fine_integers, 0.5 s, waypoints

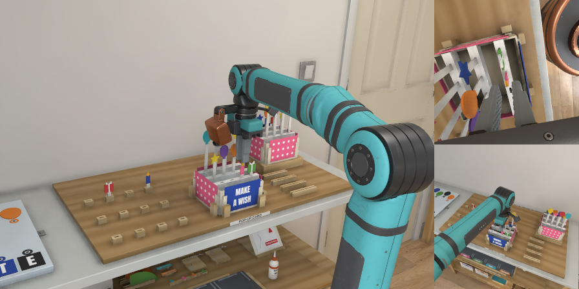R 471 -275 166, 0 0 -100, -92 40 0, 16. Base. Camera -136 785 654, 51 -78 -35, -83 -56 4
47142,-27519,16570,-17193,26293,38,1601,0,0,0

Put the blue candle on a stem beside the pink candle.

55719,-24138,26570,-17331,26221,5,1901,10,12,0
